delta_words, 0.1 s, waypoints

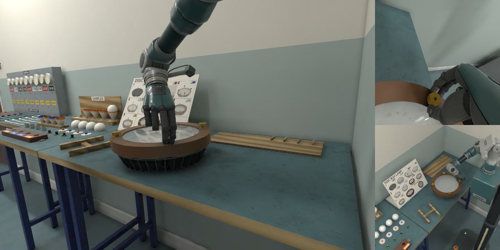R -59 146 552, -1 100 -1, 20 -1 -98, 20, tips 15 29 125, 24 65 126, 6 63 126, -10 40 66, -22 39 59. Base. Camera 249, -1 21 98, 100 5 0

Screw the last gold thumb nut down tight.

R down 1 cw 1 close 17t501510498i499491498m500495498r500500498l501501498 B500500500
